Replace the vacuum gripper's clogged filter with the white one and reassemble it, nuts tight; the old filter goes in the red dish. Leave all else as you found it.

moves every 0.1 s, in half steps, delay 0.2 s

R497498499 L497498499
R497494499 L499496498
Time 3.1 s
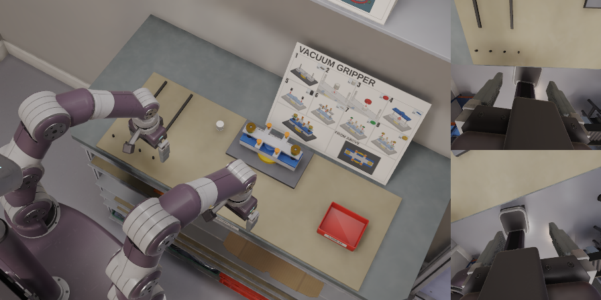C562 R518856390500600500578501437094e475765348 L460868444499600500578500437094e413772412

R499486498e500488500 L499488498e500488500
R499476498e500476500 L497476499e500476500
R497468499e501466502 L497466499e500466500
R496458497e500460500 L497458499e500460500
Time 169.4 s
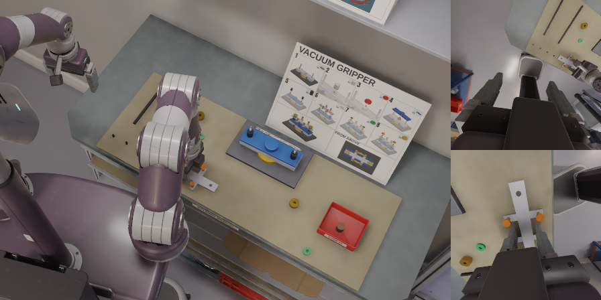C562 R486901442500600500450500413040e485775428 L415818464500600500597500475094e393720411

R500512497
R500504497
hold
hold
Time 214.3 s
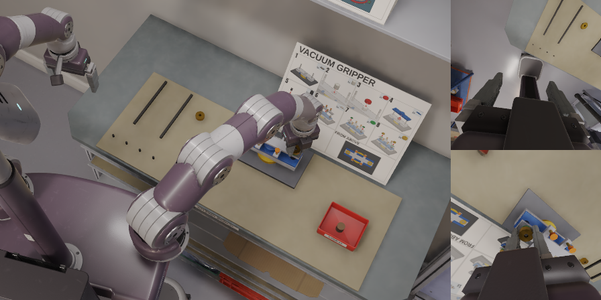C562 R565880452499600500400499498029e529777415 L415818464500600500597500475094e393720411

R498498499500582497500
R498498499500538497500
hold
hold
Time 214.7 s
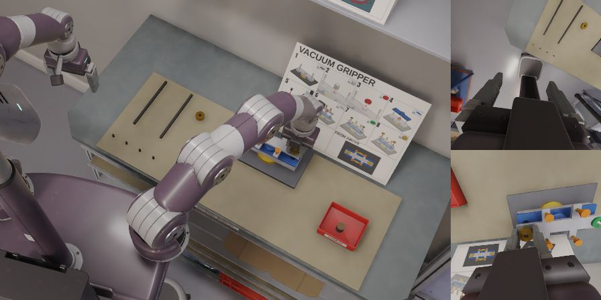C562 R565880452500600500415500552029e528777415 L415818464500600500597500475094e393720411

R497498498500500500510
R497498498500500500507
hold
R498496499
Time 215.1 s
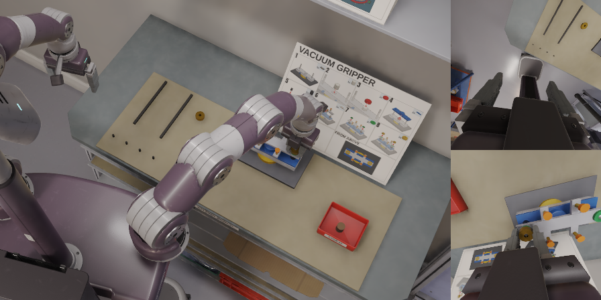C562 R565880452499600500415499553039e529777415 L415818464500600500597500475094e393720411

R498496499500492500500
R498498499500452500500
R497498498500408500500
R497498498500390500500
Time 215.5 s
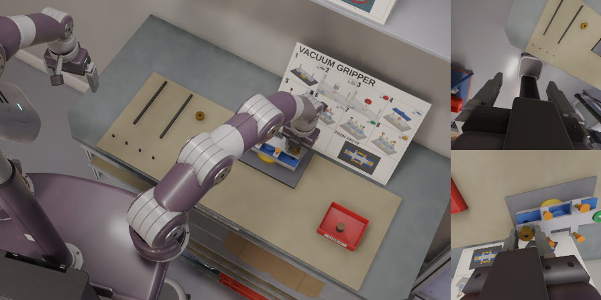C562 R565880452500600500408500539036e529777415 L415818464500600500597500475094e393720411

R498496499500386500500
R498496499500386500500
R497498498500386500500
R497498498500386500500
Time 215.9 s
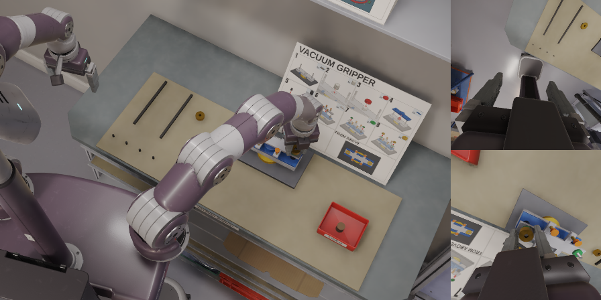C562 R565880452500600500407500464036e528776415 L415818464500600500597500475094e393720411

R497496500502388501500
R497498500500388503500
R497498498499386502500
R497498498500386500500
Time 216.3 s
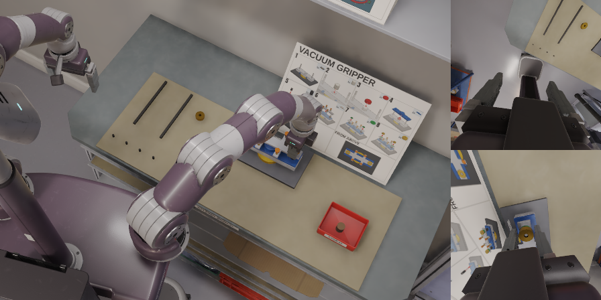C562 R565880452500600500478500402036e528777415 L415818464500600500597500475094e393720411

R498496499500388500500
R498496499500388500500
R497498498500386500500
R497498498500386500500
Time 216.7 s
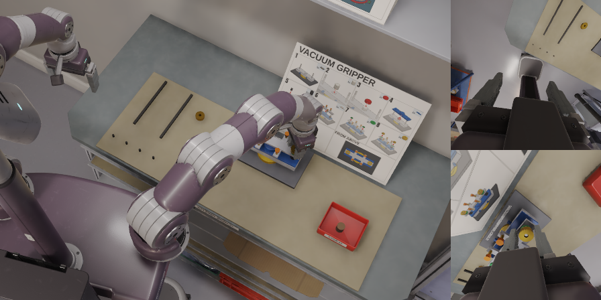C562 R565880452500600500552500415036e528776415 L415818464500600500597500475094e393720411

R498498499500386500500
R498498499500386500500
R497498498500388500500
R497496498500388500500
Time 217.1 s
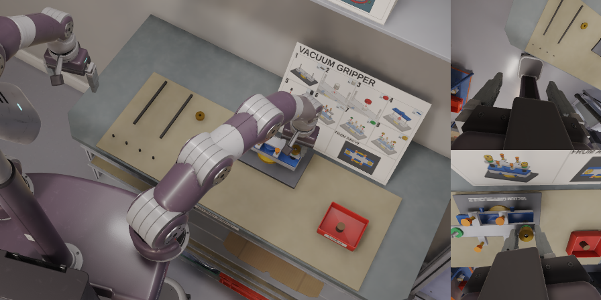C562 R565880452500600500599500486036e528777415 L415818464500600500597500475094e393720411

R498496499500394500484
R498498499500434500500
hold
hold
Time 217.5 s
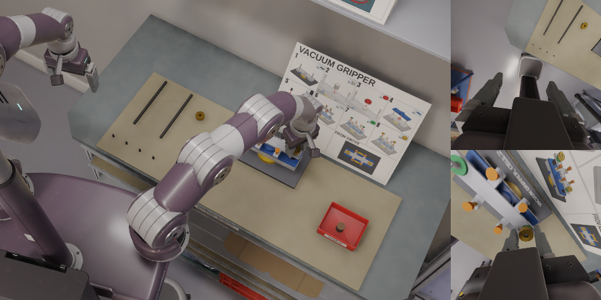C562 R565880452500600500579500561027e529776415 L415818464500600500597500475094e393720411

R498498499500508500500
R498498499500550500504
R498498499498592499500
R498498499498610499500
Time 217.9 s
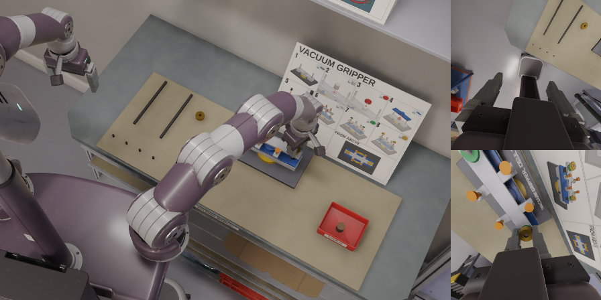C562 R565880452500600500581500558027e529777415 L415818464500600500597500475094e393720411

R498498499501614498500
R498498499501614498500
R498498499501612498500
R498498499498612499500
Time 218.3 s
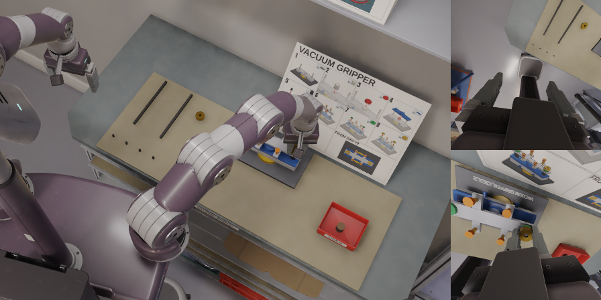C562 R565880452500600500597500478027e529777415 L415818464500600500597500475094e393720411

R498498499498614499500
R498498499500614497500
R498498499500614497500
R498498499501614498500
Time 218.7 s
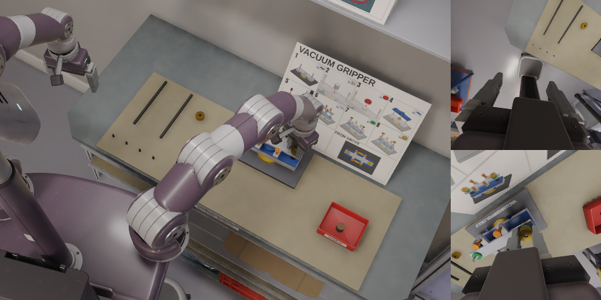C562 R565880452500600500535500406027e529777415 L415818464500600500597500475094e393720411

R498498499501612498500
R498498499501612498500
R498498499500614497500
R498498499500614497500
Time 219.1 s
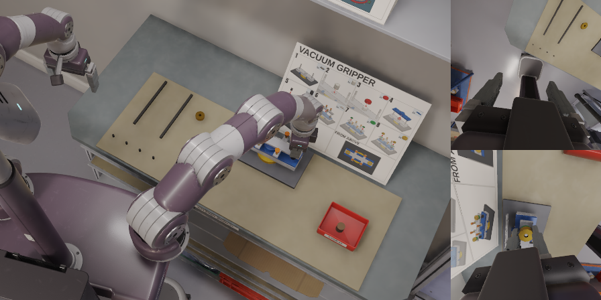C562 R565880452499600500460500408027e529777415 L415818464500600500597500475094e393720411

R498498499501614498500
R498498499501614498500
R498498499501614498500
R498498499500612497500
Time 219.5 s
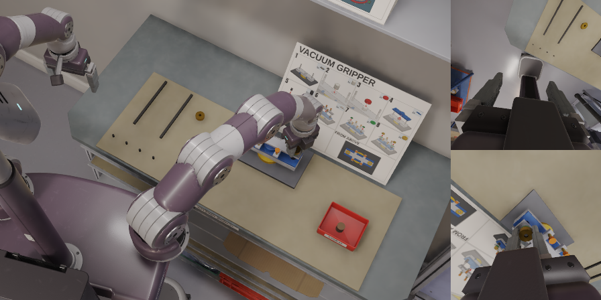C562 R565880452500600500404500473027e529777415 L415818464500600500597500475094e393720411

R498498499500604497500
R498498499500564497500
R498498499498522499500
hold
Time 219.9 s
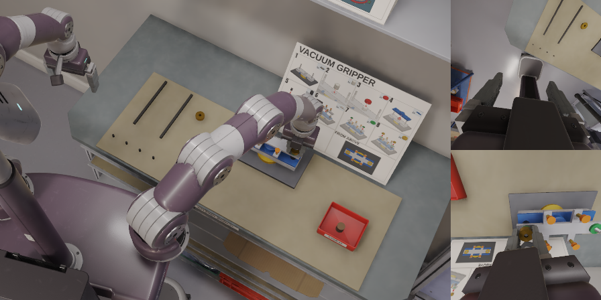C562 R565880452500600500413499549027e529777415 L415818464500600500597500475094e393720411

hold
R498498499501500498510
R498498499501500498509
hold
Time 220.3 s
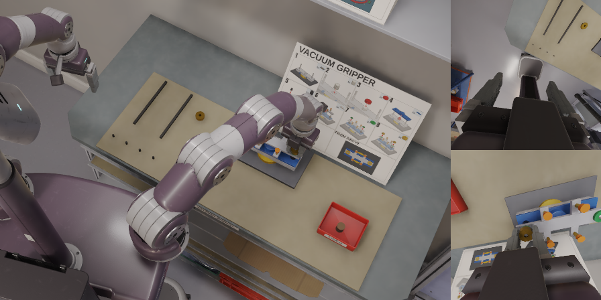C562 R565880452500600500415500553027e529777415 L415818464500600500597500475094e393720411

hold
R497498498500492500500
R497498498500452500500
R497496498500410500500
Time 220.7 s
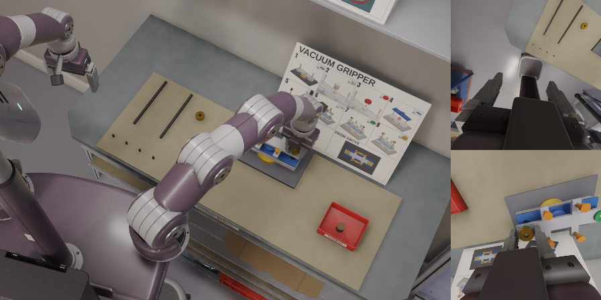C562 R565880452500600500414500551036e528777415 L415818464500600500597500475094e393720411

R497496498500392500500
R498498499500390500500
R498498499500390500500
R497498498500390500500
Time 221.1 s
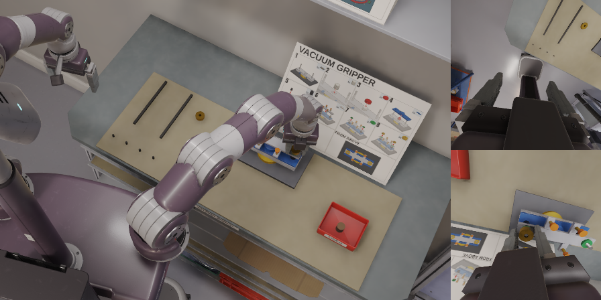C562 R565880452500600500401500487036e528777415 L415818464500600500597500475094e393720411

R497498498500388500500
R497496500499388502500
R497496500499390502500
R497498498500390500500
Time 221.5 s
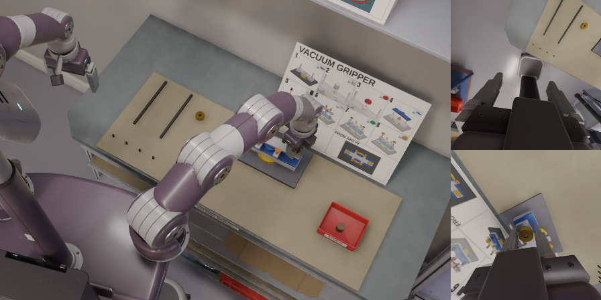C562 R565880452500600500454500411036e528777415 L415818464500600500597500475094e393720411

R497498498500390500500
R498498499500390500500
R498498499500390500500
R497496498500390500500
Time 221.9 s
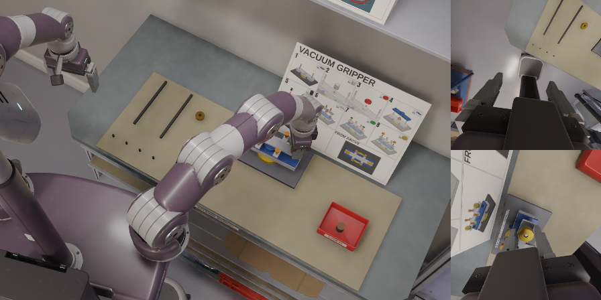C562 R565880452500600500527500404036e528777415 L415818464500600500597500475094e393720411

R497496498499388502500
R498498499499388502500
R498498499500390500500
R498496499500390500500
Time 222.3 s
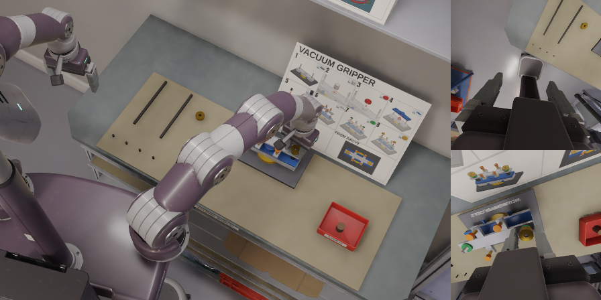C562 R565880452500600500591500458036e529777415 L415818464500600500597500475094e393720411

R497496498500390500500
R497498498500390500500
R498498499500390500500
R498498499500390500500
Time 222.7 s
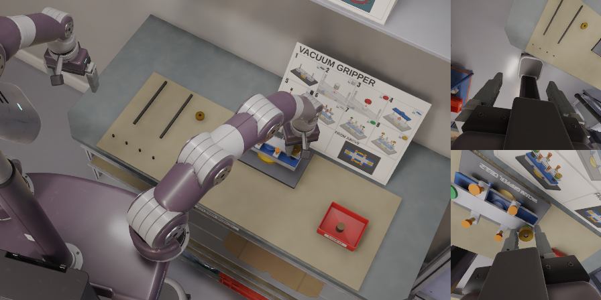C562 R565880452500600500586500550036e528777415 L415818464500600500597500475094e393720411

R498498499500388500500
R498496499500388500500
R497496498500390500500
R497496498500398500479
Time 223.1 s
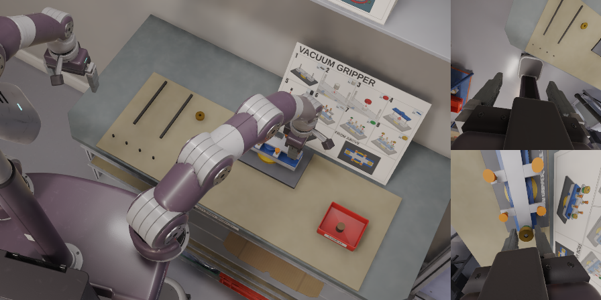C562 R565880452500600500528500596036e528777415 L415818464500600500597500475094e393720411

R497498500500438500500
R497498500500480500500
hold
R498498499500508500500
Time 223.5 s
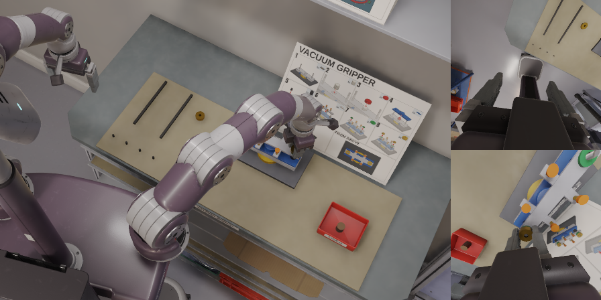C562 R565880452500600500469500595027e528777415 L415818464500600500597500475094e393720411

R498498499500548500500
R498498499500592500500
R498498499500612500500
R498498499501614498500
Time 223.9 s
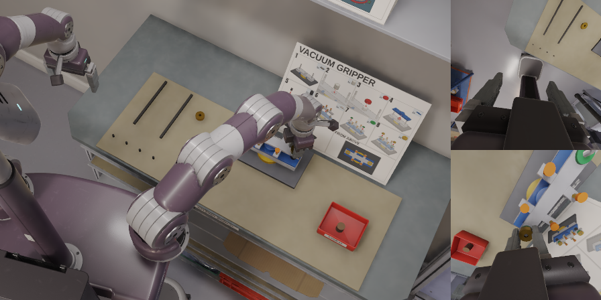C562 R565880452500600500495500600027e528777415 L415818464500600500597500475094e393720411

R498498499501614498500
R498498499501614498500
R498498499501614498500
R498498499501614498500
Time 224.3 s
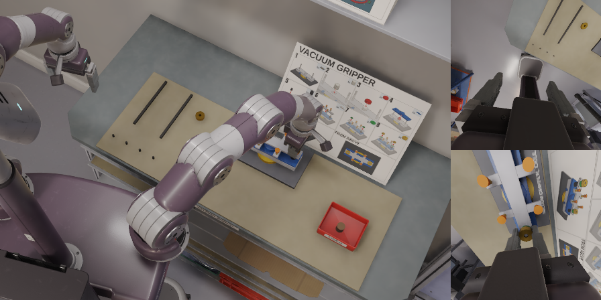C562 R565880452500600500574501567027e529777415 L415818464500600500597500475094e393720411

R498498499500614497500
R498498499500614497500
R498498499500614497500
R498498499500614497500
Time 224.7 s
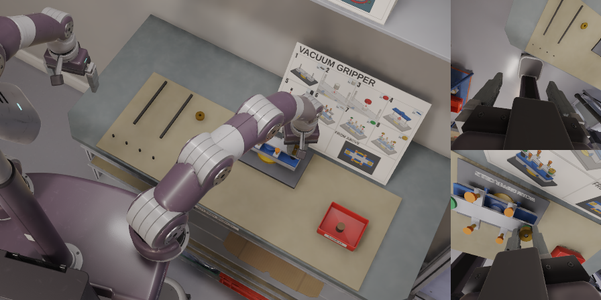C562 R565880452499600500599501485027e529777415 L415818464500600500597500475094e393720411

R498498499500612497500
R498498499500612497500
R498498499498614499500
R498498499498614499500
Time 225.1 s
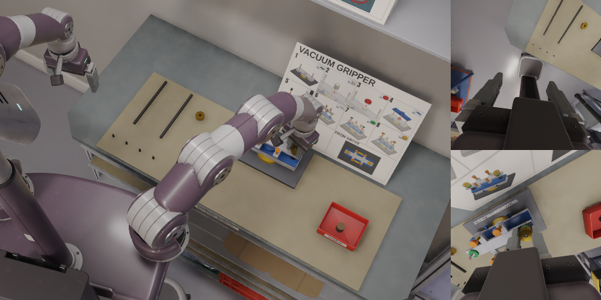C562 R565880452499600500542501409027e529777415 L415818464500600500597500475094e393720411

R498498499498614499500
R498498499498606499500
R498498499498566499500
hold
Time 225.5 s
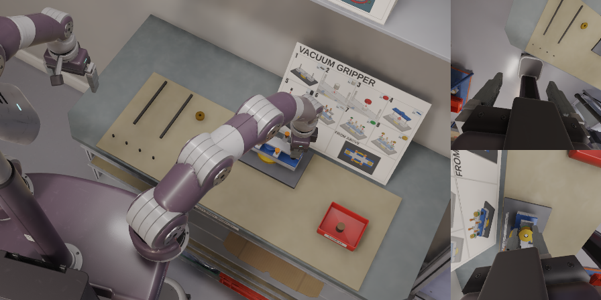C562 R565880452499600501468500405027e529777415 L415818464500600500597500475094e393720411

hold
hold
R498498499498548499500
R498498499498598499500
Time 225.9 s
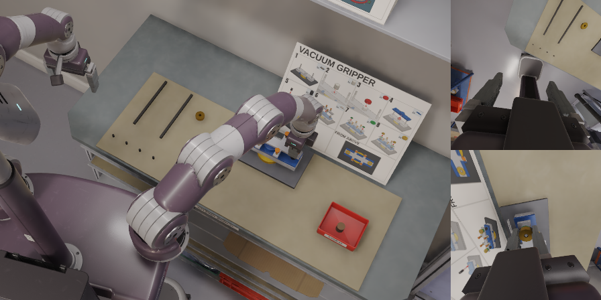C562 R565880452500600501450500413027e529777415 L415818464500600500597500475094e393720411

R498498499498612499500
R498498499498610499500
R498498499498586499500
R498498499500558500500
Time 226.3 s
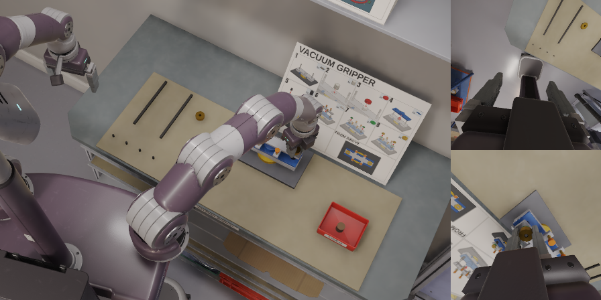C562 R565880452500600500407500464027e529777415 L415818464500600500597500475094e393720411

R498498499501532498500
hold
hold
R497498498500504500514
